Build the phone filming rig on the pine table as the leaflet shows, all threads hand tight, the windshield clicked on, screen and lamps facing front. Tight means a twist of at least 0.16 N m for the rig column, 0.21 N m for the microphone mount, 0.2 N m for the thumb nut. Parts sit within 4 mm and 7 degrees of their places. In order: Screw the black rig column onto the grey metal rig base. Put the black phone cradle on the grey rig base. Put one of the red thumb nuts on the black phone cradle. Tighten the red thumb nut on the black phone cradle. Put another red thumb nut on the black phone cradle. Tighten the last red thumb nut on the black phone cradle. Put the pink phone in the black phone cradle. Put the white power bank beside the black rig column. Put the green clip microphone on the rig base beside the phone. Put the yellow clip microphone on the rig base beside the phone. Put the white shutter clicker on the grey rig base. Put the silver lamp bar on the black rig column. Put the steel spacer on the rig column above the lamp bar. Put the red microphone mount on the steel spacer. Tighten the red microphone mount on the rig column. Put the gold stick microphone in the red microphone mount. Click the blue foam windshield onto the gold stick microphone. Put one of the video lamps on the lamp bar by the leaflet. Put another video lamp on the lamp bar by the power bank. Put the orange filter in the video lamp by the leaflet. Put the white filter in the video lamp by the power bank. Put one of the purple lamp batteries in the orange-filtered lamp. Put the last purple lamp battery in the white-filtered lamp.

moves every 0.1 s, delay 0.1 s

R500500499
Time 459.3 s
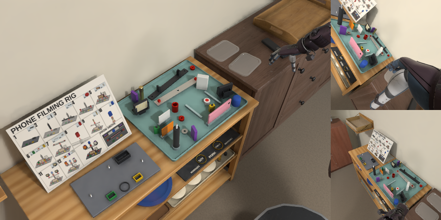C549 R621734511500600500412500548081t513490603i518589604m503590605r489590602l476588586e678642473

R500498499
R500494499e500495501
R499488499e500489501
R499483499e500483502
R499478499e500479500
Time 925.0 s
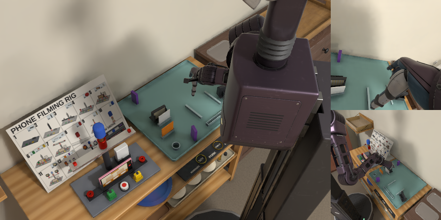C549 R526740492482598512497487599058t513491603i512586605m506537562r491534555l482533550e597687437

R527510521500520502500e494505495
R527510521499521502500e493505498
R527510521499520502500
R527511521499520502500
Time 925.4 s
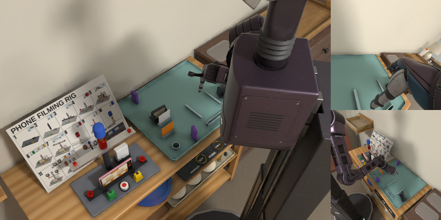C549 R538744501482597516525489596058t513491603i512586605m506537562r491534555l482533550e595689434

R527511520499520502500
R526512520499521501500
R526512520499521502500
R526513520499520502500
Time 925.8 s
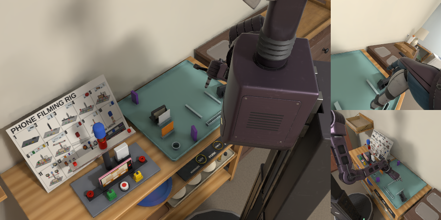C549 R549749509484597518551492586058t513491603i512586605m506537562r491534555l482533550e591692434

R526514520499520502500e486504512
R525515520500520501500e484503515
R524517519500520502500
R523520518499520502500
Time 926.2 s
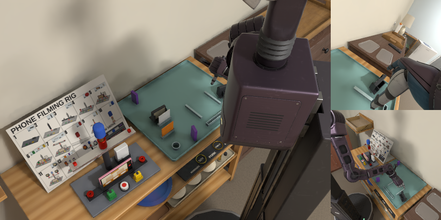C549 R559755518487597521572495569058t513491603i512586605m506537562r491534555l482533550e585694438

R520524516499521502500
R516526513499520501500
R509526507499514501500
R503522502500508500500
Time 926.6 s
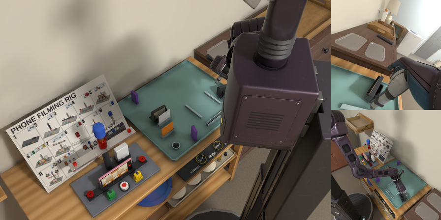C549 R568764525490597523589499546058t513491603i512586605m506537562r491534555l482533550e575695445

R500513499500503500500
hold
hold
hold
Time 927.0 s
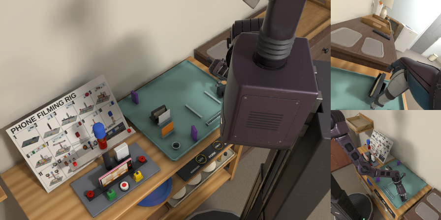C549 R569771525491597523592499540058t513491603i512586605m506537562r491534555l482533550e569695449

hold
hold
R498499500
hold
R498499500
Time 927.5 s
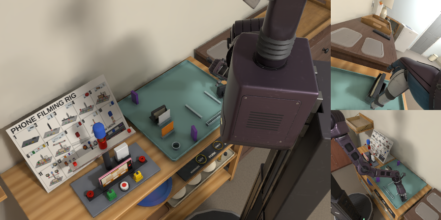C549 R569771526491597523592499540058t513491603i512586605m506537562r491534555l482533550e569695449

hold
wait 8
R501504499501500501500
R502509499501499501500
R501516499
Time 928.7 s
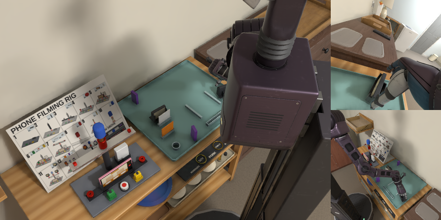C549 R569771526490597523592500540058t513491603i512586605m506537562r491534555l482533550e569695449

R500519499
R499516499
R499508499
R499503498
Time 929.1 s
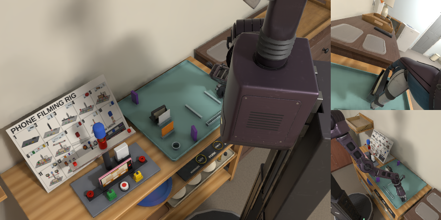C549 R569778526490597524591500541058t513491603i512586605m506537562r491534555l482533550e564694453

hold
R500499499
Ri500502499
hold
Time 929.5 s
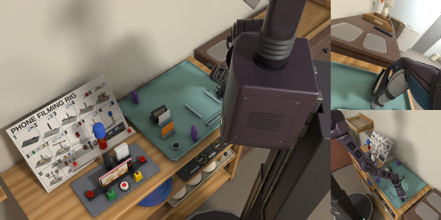C549 R569779526490597524591500541058t513491603i512587605m506537562r491534555l482533550e563694453

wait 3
Ri500504499
hold
hold
Ri500501500
Rt500508501i500495501
